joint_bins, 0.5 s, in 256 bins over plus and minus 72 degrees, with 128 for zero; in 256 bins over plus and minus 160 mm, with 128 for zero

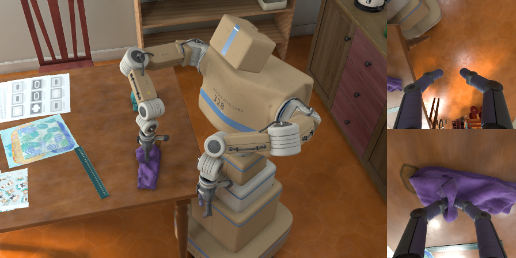R joints 110 12 -118 98 -73 15 122, 382 -198 824, -5 -16 -99, 63 76 -16, 1, tips 0 -9 146, 0 9 145. L joints 128 19 -124 94 -63 28 43, 450 205 935, 8 -3 -100, 49 87 1, 30, tips 0 24 146, 0 -23 147. Torso joints 420. Base. Camera 1105 829 2265, -48 -50 -72, -73 69 1

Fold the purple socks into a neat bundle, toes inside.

124 123 127 123 127 127 131 1 128 128 128 128 128 128 128 128 128 128 128 128 128 62 128 128 128 128 128 128 128 128 128 128
